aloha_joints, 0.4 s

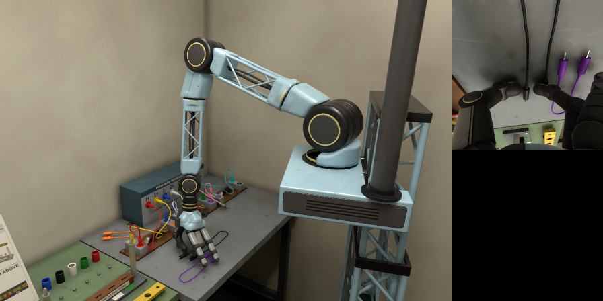R joints 22 66 10 117 -33 0 -137, 543 -59 12, -1 16 -99, -89 46 8, 19, tips 0 -23 158, 30 124 157, 0 20 160, -30 125 157. Torso joints 736. Base. Camera 78 1042 832, 26 -91 -32, -96 -28 1
[0.376, 1.147, 0.173, 2.047, -0.567, 0.008, -2.395, 0.13, 0.000, -0.023, 0.158, 0.030, 0.124, 0.157, 0.000, 0.020, 0.160, -0.030, 0.125, 0.157, 0.736, 0.000, 0.000, 0.000]

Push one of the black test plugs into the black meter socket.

[0.367, 1.163, 0.164, 2.037, -0.568, -0.002, -2.390, 0.08, 0.000, -0.018, 0.158, 0.030, 0.125, 0.157, 0.000, 0.016, 0.160, -0.030, 0.125, 0.157, 0.736, 0.000, 0.000, 0.000]
